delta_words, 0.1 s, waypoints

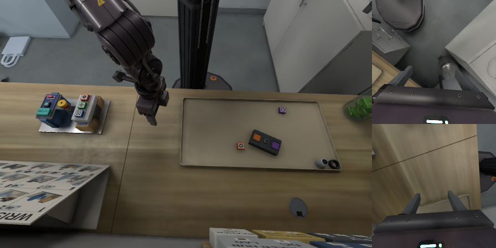R -94 493 271, 0 100 0, 25 0 97, 70. L 712 378 672, 0 100 0, 79 0 61, 110. Base. Camera 1353, 0 91 42, 100 0 0

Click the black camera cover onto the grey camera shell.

R right 51 down 6 near 10 cw 2 L left 1 B500500500
